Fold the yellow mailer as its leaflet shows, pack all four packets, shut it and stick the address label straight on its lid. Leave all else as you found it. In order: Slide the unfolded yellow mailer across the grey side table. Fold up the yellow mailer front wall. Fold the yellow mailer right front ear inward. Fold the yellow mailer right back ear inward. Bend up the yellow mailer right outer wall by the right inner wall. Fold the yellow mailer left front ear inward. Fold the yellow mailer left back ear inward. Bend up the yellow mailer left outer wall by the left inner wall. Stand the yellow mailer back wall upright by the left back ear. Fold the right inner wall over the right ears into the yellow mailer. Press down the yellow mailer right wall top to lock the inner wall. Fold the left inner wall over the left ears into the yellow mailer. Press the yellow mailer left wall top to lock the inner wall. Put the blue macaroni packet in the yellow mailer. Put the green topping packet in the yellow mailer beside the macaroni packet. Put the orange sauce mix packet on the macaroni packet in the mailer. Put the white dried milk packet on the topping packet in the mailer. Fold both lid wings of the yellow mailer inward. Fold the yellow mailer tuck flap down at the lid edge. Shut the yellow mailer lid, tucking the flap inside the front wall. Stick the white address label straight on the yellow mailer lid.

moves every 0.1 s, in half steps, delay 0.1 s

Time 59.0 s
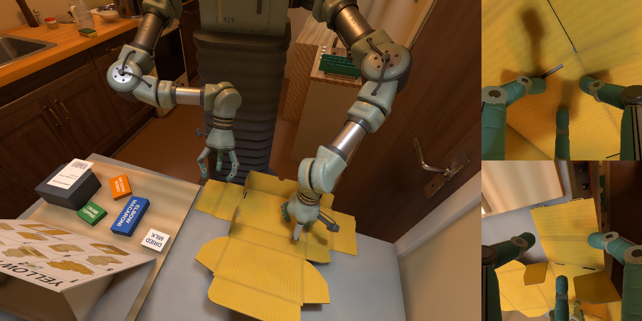C546 R486645372490589455586531541073t500455647i538522647m462522647e423583404 L548663335500600499468499405046t500533644i526485644m474486644e584559377

R490578517
R496588510500504500500
R497576499
R495552483
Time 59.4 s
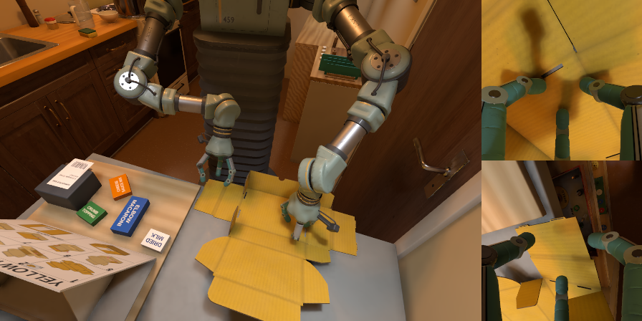C546 R483658376487588455590530532073t500455647i539522646m462522647e423590409 L548663335500600499468499405046t500533644i526485644m474486644e584559377

R492524469
R489508461
R492494464501492502500
R500478474505478507500
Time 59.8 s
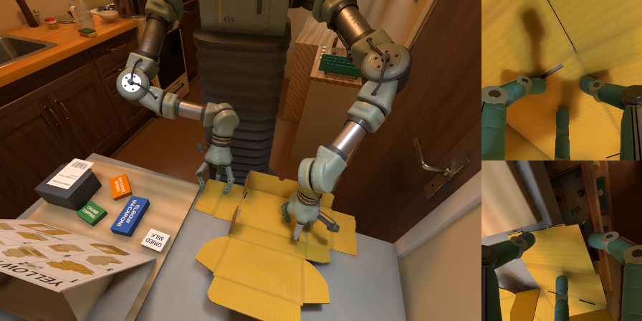C546 R482663372487588455590530533073t500455647i539522646m462522647e424592410 L548663335500600499468499405046t500533644i526485644m474486644e584560377

R509466485509466511500
R517456493512456514500
R520454496514454514500
R523454497515452511500
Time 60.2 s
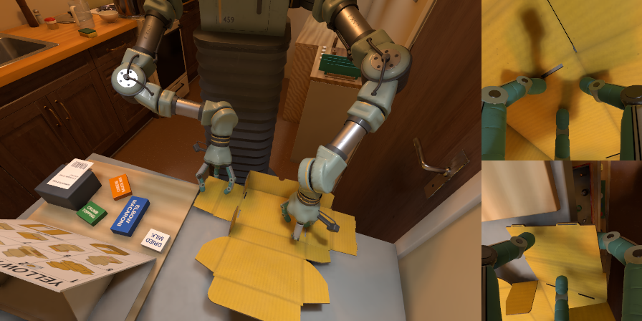C546 R483658369489590457581533548074t500455647i539523647m462522647e423587406 L548663335500600499468499405046t500533644i526485644m474486644e584559377

R523456497516450507500
R524456496515450505500i499499500
R524456495516450502500
R527458493516450502500
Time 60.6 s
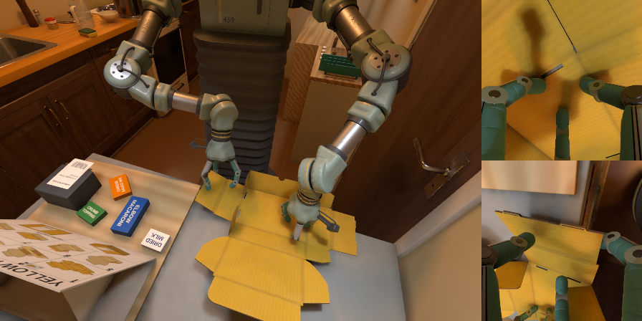C546 R487652369496592462565531569074t500455647i540524647m462522647e423580402 L548663335500600499468499405046t500533644i526485644m474486644e584559377

R529458492516450502500
R532458493516450502500i498498500
R533458495513450501500
R535458496513450499500i498497500
